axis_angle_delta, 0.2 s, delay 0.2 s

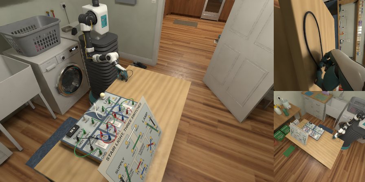R 503 -353 1, 30 -57 -77, 89 46 1, 1, tips 17 34 106, 19 58 107, 7 43 65, -10 41 58, -22 41 52. Base. Camera 1105 -1220 830, -34 66 -67, 87 48 3

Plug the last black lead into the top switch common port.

position: 0.0 0.0 2.5; rotation: 0.94 0.28 -0.19 1.3; gripper: 0.0; thumb: 0.3 1.0 -0.6; index: 0.1 -0.9 -0.5; middle: 0.0 0.1 -0.2; ring: 0.0 0.1 -0.2; little: 0.0 0.1 -0.1
base: 0.0 0.0 0.0
